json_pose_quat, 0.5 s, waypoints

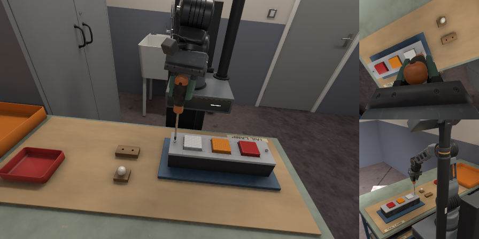R 464 -34 246, 37 -8 -92, -22 -97 0, 32. Base. Camera 880 -28 461, -81 0 -58, -7 99 8
{"arm": {"position": [0.464, -0.034, 0.246], "rotation": [0.021, 0.975, -0.110, 0.193], "gripper": 0.032}, "base": [0.000, 0.000, 0.000]}

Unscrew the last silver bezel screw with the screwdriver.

{"arm": {"position": [0.469, -0.030, 0.245], "rotation": [0.099, 0.824, -0.532, 0.166], "gripper": 0.001}}
